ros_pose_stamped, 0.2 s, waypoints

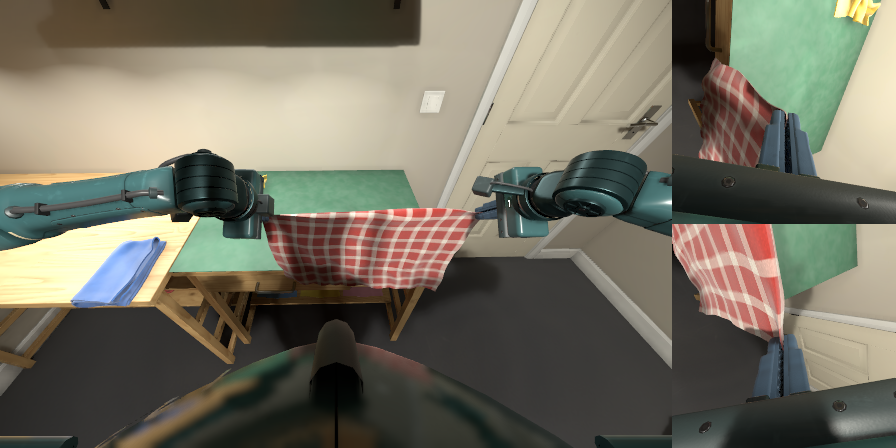R 460 -305 1091, 62 -1 -78, 78 0 62, 2. L 460 154 1086, 61 1 -79, 79 -1 61, 2. Base. Head 0 45. Camera 110 0 1410, 71 0 -71, 0 -100 0
right_pose: {position: {x: 0.4603, y: -0.3051, z: 1.0912}, orientation: {x: 0.670, y: 0.666, z: 0.230, w: 0.236}}
right_gripper: {position: 0.0024}
left_pose: {position: {x: 0.4598, y: 0.1541, z: 1.0856}, orientation: {x: 0.671, y: 0.668, z: 0.230, w: 0.225}}
left_gripper: {position: 0.0025}
base: {forward: 0.0000, left: 0.0000, turn_left: 0.000}
head: {pan: 0.001, tilt: 0.787}

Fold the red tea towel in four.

right_pose: {position: {x: 0.4703, y: -0.3051, z: 1.0512}, orientation: {x: 0.670, y: 0.664, z: 0.231, w: 0.237}}
right_gripper: {position: 0.0005}
left_pose: {position: {x: 0.4698, y: 0.1541, z: 1.0456}, orientation: {x: 0.673, y: 0.667, z: 0.229, w: 0.221}}
left_gripper: {position: 0.0000}
base: {forward: 0.0005, left: 0.0004, turn_left: 0.000}
head: {pan: 0.015, tilt: 0.782}
